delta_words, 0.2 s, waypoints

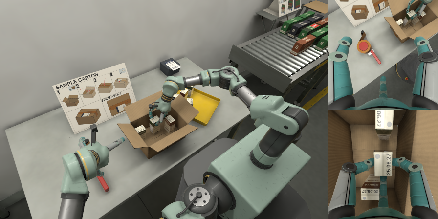R 11 903 731, -28 93 -22, -14 18 97, 36, tips 0 -28 147, 24 14 146, -19 11 146. L -188 669 388, -2 77 64, 85 -32 41, 142, tips 0 82 147, 71 -41 147, -71 -41 147. Base. Camera 1015, 4 74 67, 100 -6 0

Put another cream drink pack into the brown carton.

R left 1 down 17 cw 1 tipleft 1 close 15t500505498i495495498m501499499 L right 0 tipaway 0 B500500500
